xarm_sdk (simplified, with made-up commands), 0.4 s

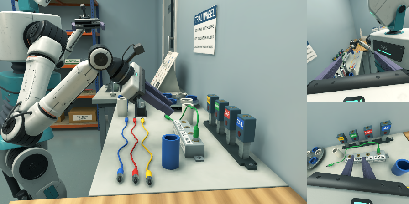R 276 -568 119, 74 -27 -62, -60 -69 -41, 30. L 349 46 395, -41 -88 -22, -90 43 -5, 128. Camera -242 -1059 306, 66 71 -23, 73 -68 0
right.set_servo_cartesian([275.5, -568.3, 119.0, -146.5, -42.3, -64.7])
right.set_gripper_position(201)
left.set_servo_cartesian([349.2, 46.3, 395.2, -167.2, -77.0, -128.1])
left.set_gripper_position(850)

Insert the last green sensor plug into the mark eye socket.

right.set_servo_cartesian([309.5, -539.4, 124.2, -144.5, -26.1, -71.8])
left.set_servo_cartesian([349.3, 46.6, 395.2, -167.2, -77.0, -128.1])
